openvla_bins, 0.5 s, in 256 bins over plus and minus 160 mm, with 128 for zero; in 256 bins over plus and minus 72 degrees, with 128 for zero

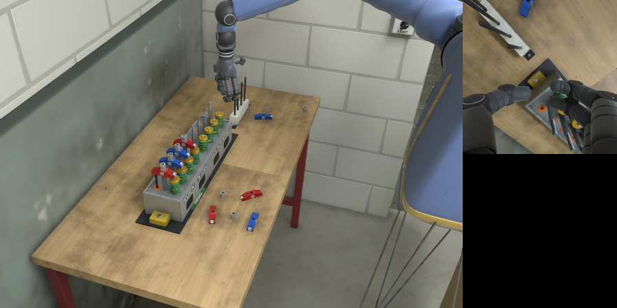R -22 -234 1962, -1 81 59, 43 54 -73, 29, tips 0 -26 159, 15 25 160, -15 25 160. Base. Camera 1162, 0 -80 -60

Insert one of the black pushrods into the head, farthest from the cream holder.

150 92 178 128 139 136 48 128 128 128 128 128 128 128 128 128 128 128 128
